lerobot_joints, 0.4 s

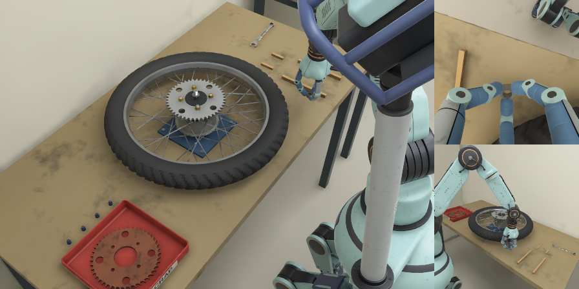R joints 34 20 117 10 35 -123, 334 -241 76, 0 -1 -100, 14 99 -1, 14, tips 0 -14 146, 14 8 146, -13 8 146. Torso joints 194. Base. Camera -168 777 1083, 44 -49 -75, -76 -66 -1
{"j1.pos": 33.9, "j2.pos": 19.8, "j3.pos": 116.5, "j4.pos": 9.8, "j5.pos": 34.9, "j6.pos": -123.2, "grip.pos": 10, "thumb_x.pos": 0.0, "thumb_y.pos": -14.2, "thumb_z.pos": 146.0, "index_x.pos": 13.8, "index_y.pos": 7.6, "index_z.pos": 146.0, "middle_x.pos": -13.1, "middle_y.pos": 7.8, "middle_z.pos": 145.8, "t1.pos": 193.7, "forward.pos": 0.0, "left.pos": 0.0, "turn_left.pos": 0.0}

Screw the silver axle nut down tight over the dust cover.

{"j1.pos": 25.0, "j2.pos": 12.3, "j3.pos": 111.3, "j4.pos": 5.8, "j5.pos": 46.8, "j6.pos": -133.0, "grip.pos": 0, "thumb_x.pos": 0.0, "thumb_y.pos": -6.8, "thumb_z.pos": 142.5, "index_x.pos": 3.5, "index_y.pos": 2.3, "index_z.pos": 140.3, "middle_x.pos": -3.3, "middle_y.pos": 2.3, "middle_z.pos": 140.4, "t1.pos": 193.7, "forward.pos": 0.1, "left.pos": 0.1, "turn_left.pos": 0.0}
